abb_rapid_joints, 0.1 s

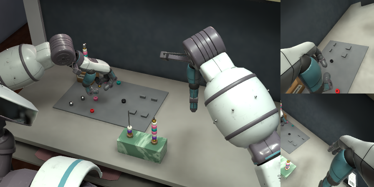R joints 97 78 -22 125 -99 97 -140, 590 -403 306, 0 0 -100, 100 0 0, 119, tips 21 -14 152, 30 130 154, 6 130 155. L joints 108 34 -64 106 63 -74 26, 774 -14 96, 0 -2 -100, -76 64 -1, 9, tips 24 -38 133, 26 -79 135, 9 -54 93. Torso joints 270. Base. Camera -406 -519 1071, 76 22 -61, 26 -96 -3
T_ROB_R: MoveAbsJ [96.7,77.8,-22.4,125.4,-98.5,97.4,-140.4], vmax, fine, tool0;
T_ROB_R: g_MoveTo 119.0;
T_ROB_R: Set_thumb [21.3,-13.6,151.9];
T_ROB_R: Set_index [29.9,129.6,153.6];
T_ROB_R: Set_middle [5.8,130.3,154.5];
T_ROB_L: MoveAbsJ [108.1,33.9,-63.8,105.9,62.9,-74.4,26.1], vmax, fine, tool0;
T_ROB_L: g_MoveTo 8.7;
T_ROB_L: Set_thumb [24.0,-37.6,133.0];
T_ROB_L: Set_index [26.3,-79.1,135.1];
T_ROB_L: Set_middle [8.9,-54.3,92.7];
Set_torso [270.5];
Set_base [0.0,0.0,0.0];

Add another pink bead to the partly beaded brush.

T_ROB_R: Set_thumb [21.2,-13.5,151.9];
T_ROB_R: Set_index [30.0,129.5,153.6];
T_ROB_L: MoveAbsJ [106.1,35.6,-63.6,101.4,63.5,-70.6,20.4], vmax, fine, tool0;
T_ROB_L: g_MoveTo 9.0;
T_ROB_L: Set_thumb [24.1,-37.7,133.0];
T_ROB_L: Set_index [25.5,-78.8,135.0];
T_ROB_L: Set_middle [8.9,-54.4,92.8];
